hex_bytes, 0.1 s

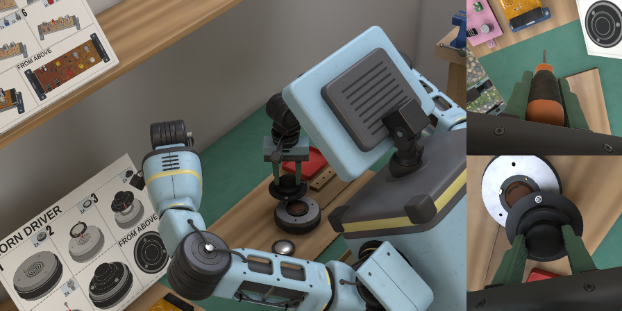R 46 1246 1547, 0 100 0, -100 0 8, 42. L -195 1112 1275, 1 100 -1, -29 2 96, 29. Base. Camera 1360, -4 60 80, 100 7 0

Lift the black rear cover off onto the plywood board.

72487B8078057F6802B4F800800800800800800FFF800800800
